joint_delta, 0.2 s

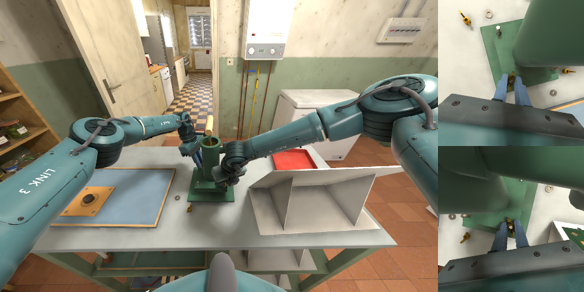R joints 106 12 -127 98 -98 45 -115, 494 -12 77, 31 14 -94, 42 -91 0, 16. L joints 91 8 -123 36 -41 75 82, 598 94 78, -16 -31 -94, -90 43 1, 16. Torso joints 448. Base. Camera 117 2 531, 80 1 -59, 2 -100 0

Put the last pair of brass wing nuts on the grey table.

R512506508506513509491493 L513506502513500505508493 B500500500
